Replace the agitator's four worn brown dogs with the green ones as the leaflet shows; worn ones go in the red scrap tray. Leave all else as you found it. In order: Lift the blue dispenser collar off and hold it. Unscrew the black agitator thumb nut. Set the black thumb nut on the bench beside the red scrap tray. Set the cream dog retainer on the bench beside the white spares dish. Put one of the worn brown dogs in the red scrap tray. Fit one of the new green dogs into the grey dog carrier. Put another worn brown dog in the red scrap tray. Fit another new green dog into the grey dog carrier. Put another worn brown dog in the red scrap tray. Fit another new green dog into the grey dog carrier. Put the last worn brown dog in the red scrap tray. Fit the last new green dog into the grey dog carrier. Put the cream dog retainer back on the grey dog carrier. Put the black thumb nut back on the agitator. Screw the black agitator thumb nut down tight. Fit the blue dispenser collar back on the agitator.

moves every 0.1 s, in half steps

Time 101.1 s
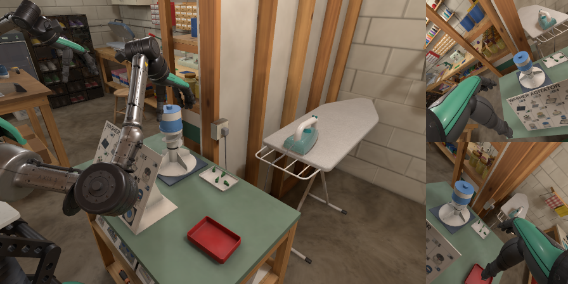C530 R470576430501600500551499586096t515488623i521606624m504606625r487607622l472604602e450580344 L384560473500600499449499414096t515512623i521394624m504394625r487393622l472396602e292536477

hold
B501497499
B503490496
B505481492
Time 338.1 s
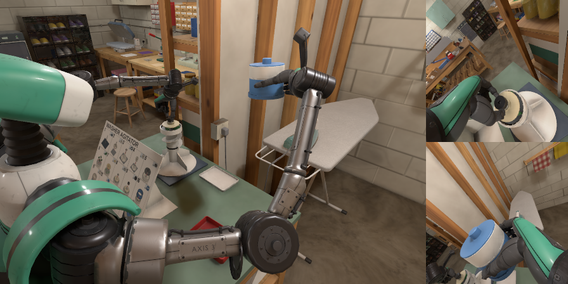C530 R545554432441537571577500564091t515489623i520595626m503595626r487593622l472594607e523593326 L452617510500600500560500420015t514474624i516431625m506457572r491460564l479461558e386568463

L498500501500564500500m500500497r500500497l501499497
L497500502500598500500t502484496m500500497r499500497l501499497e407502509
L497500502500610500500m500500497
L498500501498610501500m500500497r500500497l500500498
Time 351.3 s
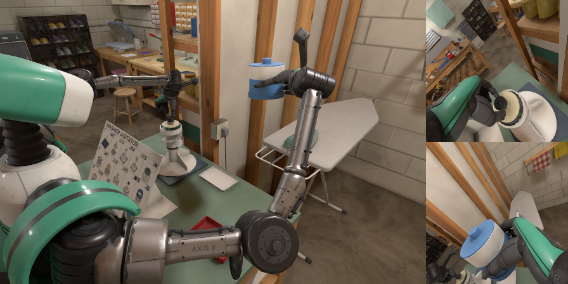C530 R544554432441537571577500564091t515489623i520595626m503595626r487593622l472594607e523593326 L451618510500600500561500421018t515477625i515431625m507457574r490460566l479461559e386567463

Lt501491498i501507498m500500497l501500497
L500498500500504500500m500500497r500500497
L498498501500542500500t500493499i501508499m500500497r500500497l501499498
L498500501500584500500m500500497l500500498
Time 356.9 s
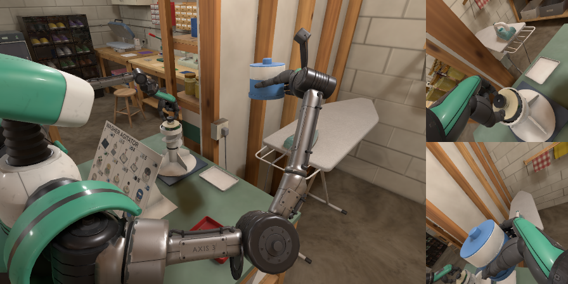C530 R545554432441537571577500564091t515489623i520595626m503595626r487593622l472594607e523593326 L451618511499600499416499446021t514477624i514424626m506456565r491459558l478459553e354576463

L500498497502404499500t500502500i500501499m500500504r500500502l501501502e509478498
L502496496502400499500t501502501i501502500m500500506l500501504
L503496498503394500500m500500506r500501506
L503498498503390500500t501502500m500500505e579470506
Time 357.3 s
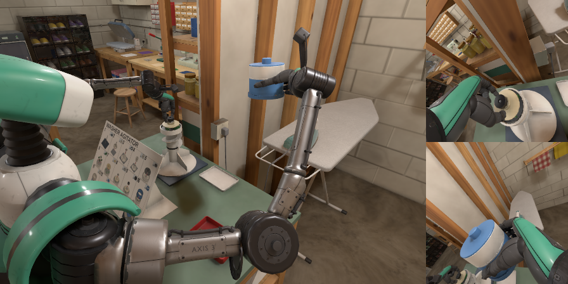C530 R544554432441537571577500564091t515489623i520595626m503595626r487593622l472594607e523593326 L451618510500600499467499406023t515479625i515426626m506457570r491459561l478460556e360572464

L504500499501388502500t500499500i500501500m500500504r499501504l501501504
L503498498501388502500t500494500i500506500r499500503l501501503
L503500498500388500500t500495500e610488490
L502498496501418502500t500498500i500506500
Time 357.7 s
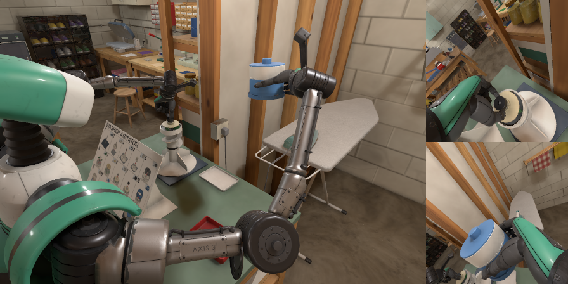C530 R545554432441537571577500564091t515489623i520595626m503595626r487593622l472594607e523593326 L452618511501600500554499416018t514477625i515431626m506457574r490460566l479461560e381568464

L502498496501462502500t501500500i500506500
Lt501496499i500505499
Lt502490498i501511497m500500498r500500498l500500498
Lt502484496i502516495m500500497r500500497
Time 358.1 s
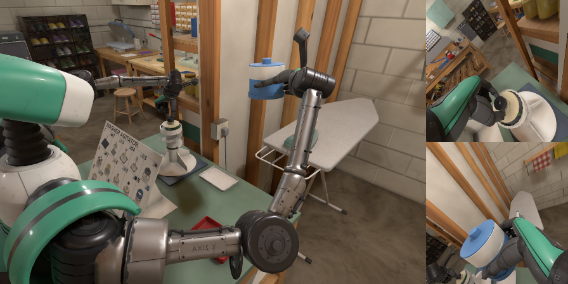C530 R544554432441537571577500564091t515489623i520595626m503595626r487593622l472594607e523593326 L452618510501600500561500421017t515476624i515432626m506457573r490460565l479461559e386568463

L499500498498530501500t502483496i502517495l501500497
L499500498498574501500m500500497r500500497
L497498500500602500500t501484496m500500497r500500497l501499497
L497500500500610500500t500484496m500500497e398514504
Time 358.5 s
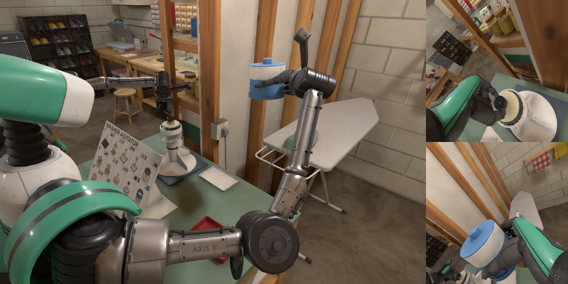C530 R545554432441537571577500564091t515489623i520595626m503595626r487593622l472594607e523593326 L451618511500600500509500400015t516475624i515432625m507456569r490460562l479460556e373569464

L497500500500610500500m500500497r500500497l500500498
L497500500500610500500m500500497r500499497l500500498
L496500498499608498500e434522492
L496500498499602498500t498485496m500500497r500499497l500499498
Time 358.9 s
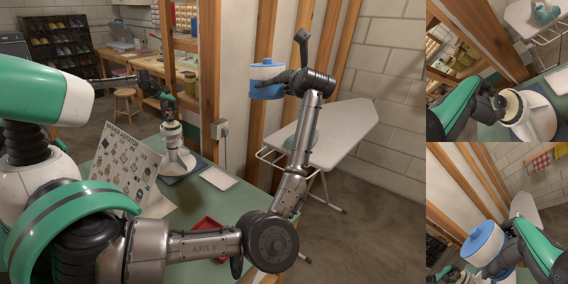C530 R545554432441537571577500564091t515489623i520595626m503595626r487593622l472594607e523593326 L451618511499600500434500425015t516473624i514431626m507456566r490459559l479460553e356573463

L497500500499598498500
L497500500497596500500
L497500500497594500500t498487496m500499498r500499499l500499499
L497500500497600500500
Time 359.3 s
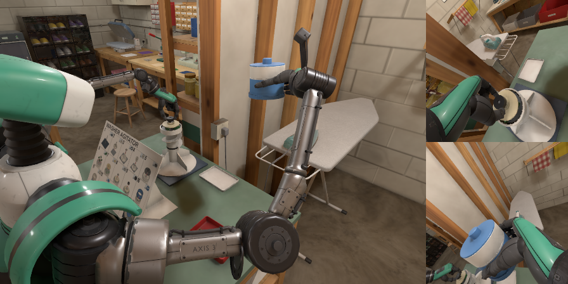C530 R545554432441537571577500564091t515489623i520595626m503595626r487593622l472594607e523593326 L452618511499600500403499477015t515473624i514430626m507456564r490459557l478459552e357577464

L497500500497606500500
L497500500499600498500r500499499l500500499
L498500501500590500500
L497500500498574501500
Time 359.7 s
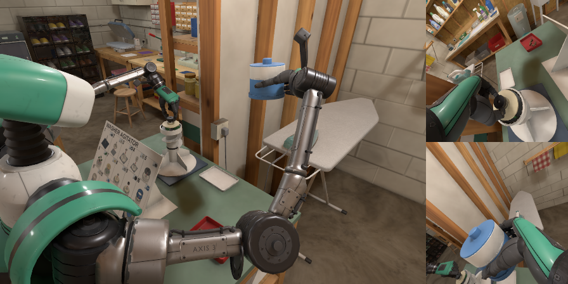C530 R545554432441537571577500564091t515489623i520595626m503595626r487593622l472594607e523593326 L452618512500600501412500548015t516473624i514430626m507455563r490458556l478458551e376579466

L496500498498542501500
Lt496488497r499499500
hold
hold
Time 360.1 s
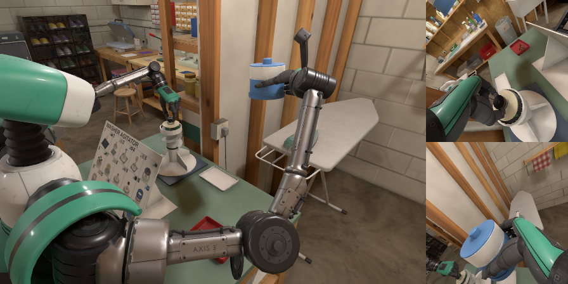C530 R545554432441537571577500564091t515489623i520595626m503595626r487593622l472594607e523593326 L452618511501600500422501563015t516473624i514430626m507455563r490457556l478458551e384579465

Lt497492498i502513497
Lt500498500i501503500
Lt500501500i500499500
Lt500502500i500499500
Lt500502500i500499500
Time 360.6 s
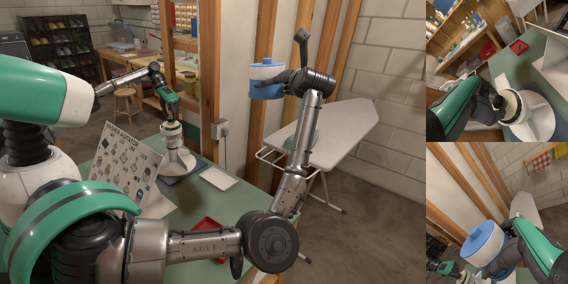C530 R545554432441537571577500564091t515489623i520595626m503595626r487593622l472594607e523593326 L451618511500600500422500563018t516474624i514427626m507455563r490457556l478458551e384579465

Lt500503500i500499500
L500498500t500503500i500498500
hold
hold
Lt500502500i501500499m500501504r501502503l500501501
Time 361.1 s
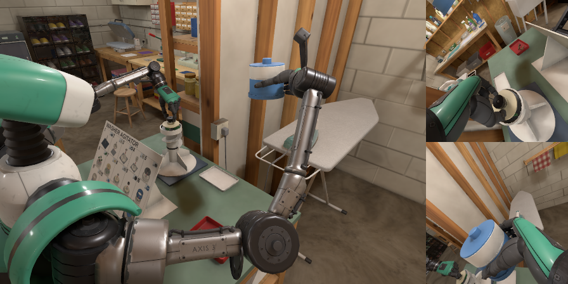C530 R545554432441537571577500564091t515489623i520595626m503595626r487593622l472594607e523593326 L451618511500600500422500563022t516477624i514425626m507455563r490457556l478458551e385579465

Li501501499m500501506r500501504l501502506
Lm500500507r501503505l500501504
L499500498500490500500t499501500m500500506r500501506l501501503
L499500498500460500500m500500505l500500502
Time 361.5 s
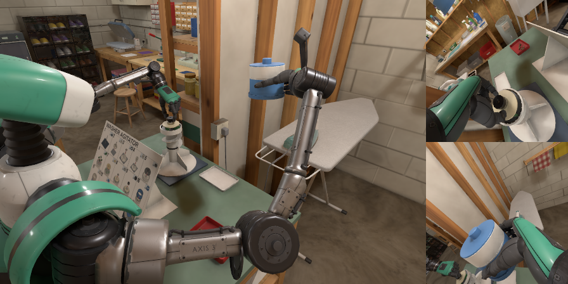C530 R545554432441537571577500564091t515489623i520595626m503595626r487593622l472594607e523593326 L452618511500600500421500561023t516479624i515426625m507456570r490460561l478460555e383579465

L497498500500430500500r500500504
L494498499500412500500m499500502e393494500
L496498498502402499500i500501500r500500502l501500502
L498500497502400499500
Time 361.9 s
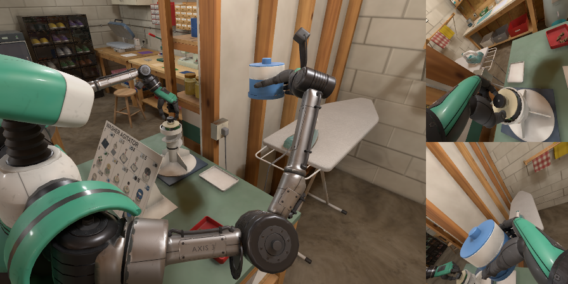C530 R544554432441537571577500564091t515489623i520595626m503595626r487593622l472594607e523594326 L451618511498600500400498504023t515479624i515426625m506457573r490460565l478460557e362579465

L499498496500402497500m500500501
L500500497500404497500l500500501
L500500497502406499500e487480492
L499498498502404499500
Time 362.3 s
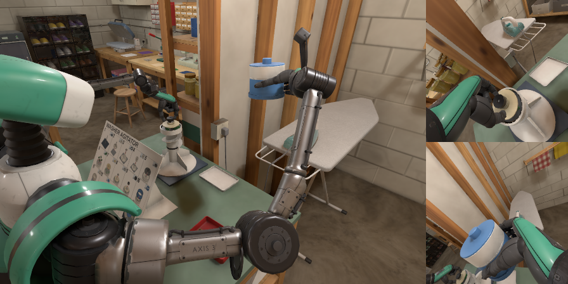C530 R545554432441537571577500564091t515489623i520595626m503595626r487593622l472594607e523594326 L451619511500600499422499437023t515479624i515426625m506457574r490460566l479460559e354576463

L502496499502400499500
L502498499501398502500t500496500i500504500l500501501
L502500499501396502500e578474507
L502500499501426502500t500496500i500504500
